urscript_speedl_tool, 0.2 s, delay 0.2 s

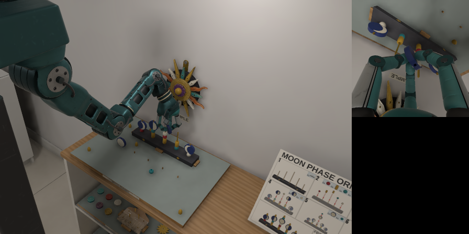R 34 772 1000, 10 98 15, -83 0 55, 9, tips 0 -10 149, 16 9 152, -8 5 149. Base. Camera 952, 5 58 81, 100 -8 0

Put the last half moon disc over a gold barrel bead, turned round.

speedl(in_tool([-0.049, -0.068, -0.004, -0.10, 0.30, -0.87]), a=5)
rq_move(255)
set_thumb([0.000, 0.000, 0.000])
set_index([0.000, 0.000, 0.000])
set_middle([0.000, 0.000, 0.000])
set_base([0.000, 0.000, 0.00])
